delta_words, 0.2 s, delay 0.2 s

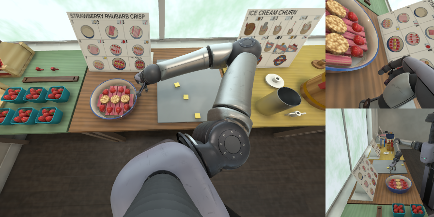R -113 501 343, 0 100 2, -69 -1 72, 39, tips 12 4 105, 13 74 105, 5 36 62, -8 34 55. Base. Head -26 67. Camera 580, 0 92 39, 100 0 0

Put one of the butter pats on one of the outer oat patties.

R right 115 away 2 ccw 17 tipright 1 open 1t500500500i500500500m500500500r500500500 B500500500 E500499
